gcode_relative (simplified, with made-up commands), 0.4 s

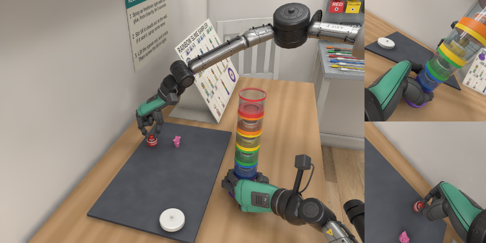R 711 -285 47, 0 0 -100, 100 0 0, 4, tips 15 33 125, 16 59 126, 7 45 66, -10 41 60, -22 41 54. L 445 -115 39, 9 -93 -36, -99 -10 1, 39, tips 15 -16 124, 24 -68 125, 6 -72 125, -10 -44 55, -22 -42 51. Base. Camera 536 456 558, 9 -84 -53, -100 -7 -4

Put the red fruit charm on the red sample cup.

T1 G91 G1 X0.2 Y0.2 Z-0.9 A0.0 B0.0 C0.0 S0.3
T2 G91 G1 X0.0 Y0.0 Z0.0 A0.0 B0.0 C0.0 S24.0
